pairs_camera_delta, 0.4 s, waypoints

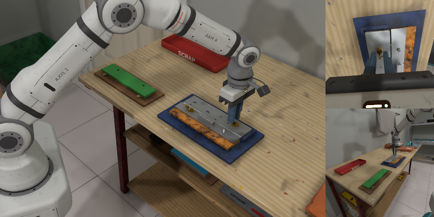R 215 25 1202, -1 79 61, -73 42 -55, 16. Base. Camera 1586, 1 -79 -62

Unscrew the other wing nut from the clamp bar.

position x=-90 y=-53 z=+37 rotation rx=-0.2 ry=+21.4 rz=+16.4 grip=-16 | base forward=+0 left=+0 turn_left=+0.0
